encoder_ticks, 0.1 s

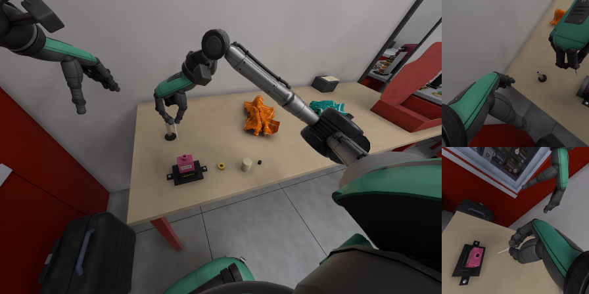R joints 72 44 -47 106 84 -77 -11, 509 -83 198, 4 5 -100, 44 89 6, 3, tips 15 38 124, 24 53 125, 6 58 126, -10 42 57, -22 42 51. L joints 98 37 -69 90 79 -75 18, 585 76 257, 0 0 -100, -82 57 0, 96, tips 15 12 123, 21 -106 124, 4 -106 125, -13 -107 122, -28 -104 102. Torso joints 228. Camera 139 -38 459, 60 -34 -72, -44 -90 6
2863,2544,1515,3254,3000,1168,1922,3,15,38,124,24,53,125,6,58,126,-10,42,57,-22,42,51,3169,2471,1258,3076,2945,1189,2249,96,15,12,123,21,-106,124,4,-106,125,-13,-107,122,-28,-104,102,228

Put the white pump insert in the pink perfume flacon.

2823,2588,1548,3330,3082,1149,1862,0,16,47,121,23,50,124,5,49,122,-10,42,56,-21,42,51,3169,2471,1257,3076,2944,1189,2249,96,15,12,123,21,-106,124,4,-106,125,-13,-107,122,-28,-104,102,228
